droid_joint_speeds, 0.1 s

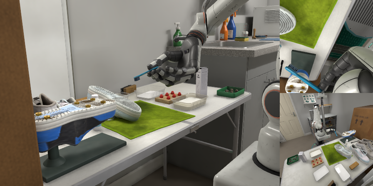R joints 25 -6 124 12 110 42, 452 90 924, 26 96 -3, -32 6 -94, 0, tips 22 54 176, 31 74 178, 6 75 177, -18 73 172, -39 74 155. Torso joints 282. Base. Camera -112 767 1072, 66 -71 -24, -74 -67 -3

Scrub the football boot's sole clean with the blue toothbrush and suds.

[0.53, 0.29, -0.32, -0.35, 0.39, 0.22, 1.00, 0.000, 0.000, 0.000, 0.000, 0.000, 0.000, 0.000, 0.000, 0.000, 0.000, 0.000, 0.000, 0.000, 0.000, 0.000, 0.000, 0.000, 0.000, 0.00]
